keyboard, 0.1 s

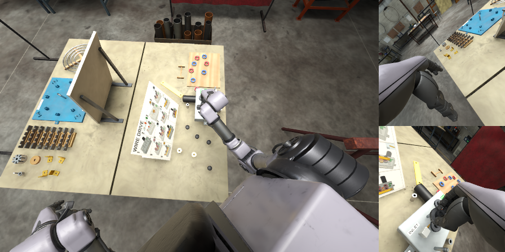R 89 685 377, 0 100 0, -19 0 98, 15, tips 14 29 124, 21 59 125, 5 60 125, -12 42 56, -28 40 51. L -441 554 -147, 0 100 0, 99 0 -17, 96, tips 15 12 123, 26 -105 124, 5 -106 125, -16 -106 122, -40 -102 103. Base. Camera 842, 0 95 32, 100 0 0

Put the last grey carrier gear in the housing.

R> a2 f9 w4 q1 x15
